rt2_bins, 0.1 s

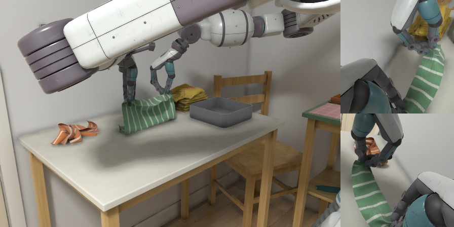R 694 -189 146, -9 -5 -100, 87 48 -10, 0, tips 22 51 152, 29 70 154, 5 68 153. L 715 -17 147, -6 6 -100, -73 68 9, 0, tips 21 -52 151, 29 -69 154, 6 -67 152. Camera -117 753 439, 61 -73 -30, -77 -64 0

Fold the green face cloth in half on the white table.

0 122 129 122 128 128 128 255 128 128 128 128 128 128 128 128 128 121 128 123 128 128 128 255 128 128 128 128 128 128 128 128 128
